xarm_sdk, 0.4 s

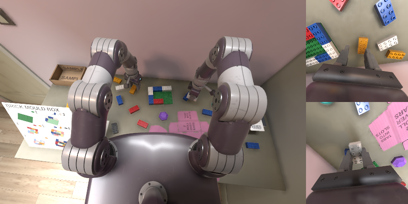R 441 -247 71, 0 0 -100, -89 45 0, 30. L 516 117 68, 0 0 -100, 46 89 0, 46. Base. Head 0 63. Camera 7 -1 847, 45 0 -89, 0 -100 0
right.set_servo_cartesian([440.7, -247.5, 71.4, 180.0, -0.2, -116.5])
right.set_gripper_position(273)
left.set_servo_cartesian([516.2, 116.6, 68.2, -179.7, 0.0, 152.4])
left.set_gripper_position(417)
base.move(0.0, 0.0, 0.0)
head.move(-0.1, 62.9)

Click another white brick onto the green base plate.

right.set_servo_cartesian([437.5, -158.1, 70.8, 179.8, 0.0, -98.7])
right.set_gripper_position(0)
left.set_servo_cartesian([523.6, 130.0, 58.0, -179.9, 0.5, 157.3])
